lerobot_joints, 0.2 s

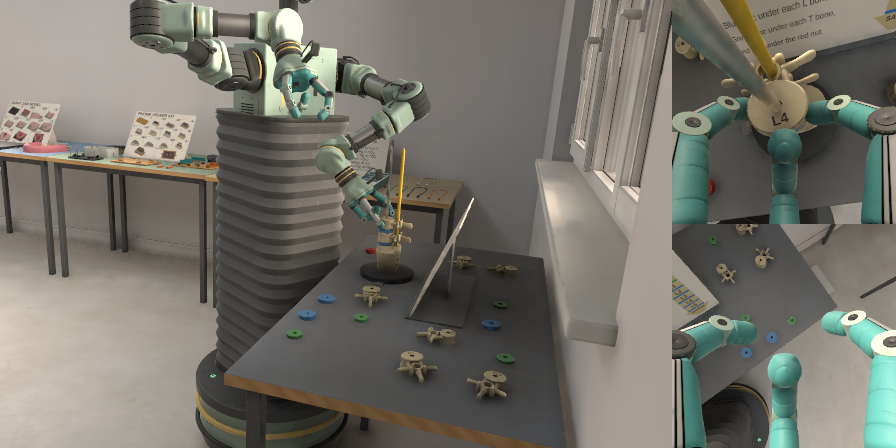R joints 117 61 -105 124 99 -97 -143, 526 -326 436, 58 -14 -80, -48 -85 -20, 50, tips 0 -34 139, 39 22 147, 18 -10 95. L joints 83 -5 -127 107 90 -118 -59, 449 19 141, 59 33 -74, 66 -73 20, 38, tips 0 28 137, 26 -20 148, 18 11 95. Torso joints 449. Base. Camera 1461 -1083 523, -71 66 -25, 67 74 5
{"right_j1.pos": 117.0, "right_j2.pos": 60.7, "right_j3.pos": -105.1, "right_j4.pos": 124.0, "right_j5.pos": 99.3, "right_j6.pos": -97.4, "right_j7.pos": -142.7, "right_grip.pos": 35, "right_thumb_x.pos": 0.0, "right_thumb_y.pos": -33.6, "right_thumb_z.pos": 139.0, "right_index_x.pos": 39.0, "right_index_y.pos": 22.4, "right_index_z.pos": 146.7, "right_middle_x.pos": 17.9, "right_middle_y.pos": -9.9, "right_middle_z.pos": 95.1, "left_j1.pos": 83.2, "left_j2.pos": -5.5, "left_j3.pos": -127.1, "left_j4.pos": 106.8, "left_j5.pos": 89.6, "left_j6.pos": -117.7, "left_j7.pos": -58.6, "left_grip.pos": 27, "left_thumb_x.pos": 0.0, "left_thumb_y.pos": 27.7, "left_thumb_z.pos": 137.3, "left_index_x.pos": 26.5, "left_index_y.pos": -20.3, "left_index_z.pos": 147.7, "left_middle_x.pos": 17.6, "left_middle_y.pos": 10.6, "left_middle_z.pos": 95.4, "t1.pos": 448.5, "forward.pos": 0.0, "left.pos": 0.0, "turn_left.pos": 0.0}

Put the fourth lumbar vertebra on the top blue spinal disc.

{"right_j1.pos": 117.0, "right_j2.pos": 60.7, "right_j3.pos": -105.1, "right_j4.pos": 124.0, "right_j5.pos": 99.3, "right_j6.pos": -97.4, "right_j7.pos": -142.6, "right_grip.pos": 35, "right_thumb_x.pos": 0.0, "right_thumb_y.pos": -33.4, "right_thumb_z.pos": 139.0, "right_index_x.pos": 38.9, "right_index_y.pos": 22.4, "right_index_z.pos": 146.8, "right_middle_x.pos": 17.8, "right_middle_y.pos": -9.8, "right_middle_z.pos": 95.2, "left_j1.pos": 83.2, "left_j2.pos": -5.4, "left_j3.pos": -127.0, "left_j4.pos": 106.8, "left_j5.pos": 89.6, "left_j6.pos": -117.6, "left_j7.pos": -58.6, "left_grip.pos": 37, "left_thumb_x.pos": 0.0, "left_thumb_y.pos": 41.7, "left_thumb_z.pos": 140.3, "left_index_x.pos": 37.5, "left_index_y.pos": -22.3, "left_index_z.pos": 147.7, "left_middle_x.pos": 17.5, "left_middle_y.pos": 10.6, "left_middle_z.pos": 95.4, "t1.pos": 448.5, "forward.pos": -0.1, "left.pos": 0.1, "turn_left.pos": 0.0}
